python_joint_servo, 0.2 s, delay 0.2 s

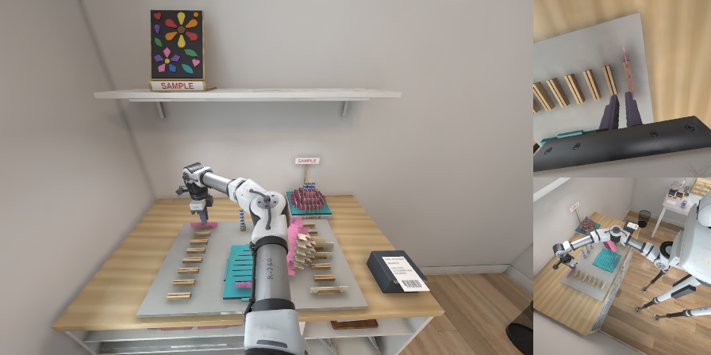R joints 10 98 -98 62 -79 87 -38, 846 239 93, 0 0 -100, 100 -1 0, 12. Torso joints 643. Base. Camera 261 -3 620, 87 -3 -49, -4 -100 0
arm.servo_j([0.166, 1.713, -1.708, 1.091, -1.377, 1.514, -0.657])
arm.gripper.move(0.012)
torso.move(0.643)
base.move(0.000, 0.000, 0.000)

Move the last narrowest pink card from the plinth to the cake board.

arm.servo_j([0.456, 1.778, -1.665, 1.552, -1.354, 1.482, -0.488])
